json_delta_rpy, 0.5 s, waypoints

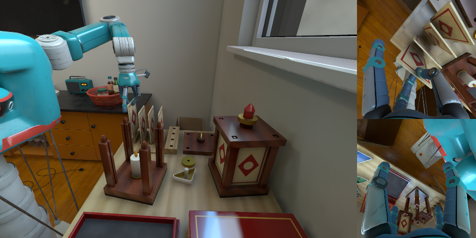R 245 -66 343, 0 0 -100, -9 100 0, 126, tips 0 -73 123, 72 0 123, 0 72 123, -72 0 123. L 282 379 179, 3 0 -100, 96 29 2, 0, tips 0 5 122, 81 0 119, 0 -5 123, -79 0 120. Base. Camera 685 -179 427, -30 85 -43, 94 34 2

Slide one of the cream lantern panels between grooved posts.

{"right": {"position": {"x": 0.0, "y": -0.1, "z": 0.0}}, "left": {"position": {"x": 13.3, "y": -28.2, "z": 107.9}, "rotation": {"roll": -0.2, "pitch": 0.0, "yaw": -1.4}, "thumb": {"thumb_x": 0.0, "thumb_y": -19.5, "thumb_z": -14.8}, "index": {"index_x": -2.8, "index_y": 0.0, "index_z": 1.5}, "middle": {"middle_x": 0.0, "middle_y": 28.3, "middle_z": -24.4}, "ring": {"ring_x": 3.5, "ring_y": 0.0, "ring_z": 2.0}}}
